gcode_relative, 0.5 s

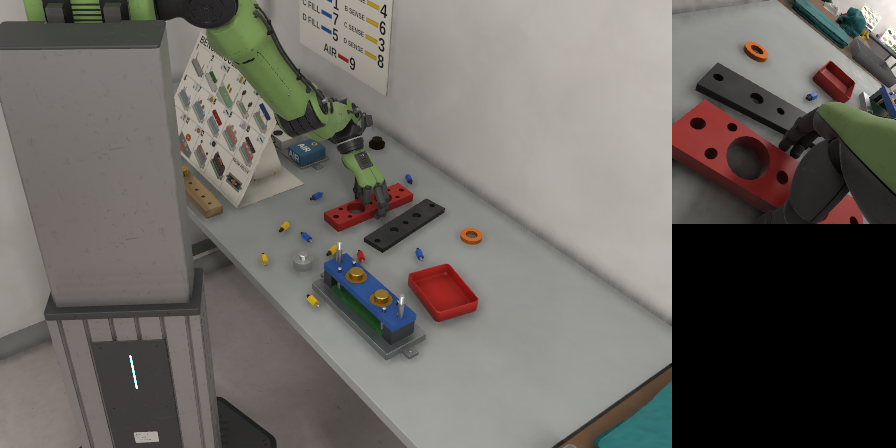R 326 -488 19, 0 0 -100, -85 -52 0, 70, tips 15 4 124, 24 89 126, 7 90 125, -10 40 66. Base. Camera -1160 -274 1085, 80 -7 -60, -8 -100 2

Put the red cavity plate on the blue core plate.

G91 G1 X0.4 Y0.0 Z-0.3 A0.0 B0.0 C0.0 S40.5
M100 (thumb) 0.5 16.3 -0.8
M100 (index) -0.3 -11.9 -0.8
M100 (middle) -0.4 -12.7 -0.6
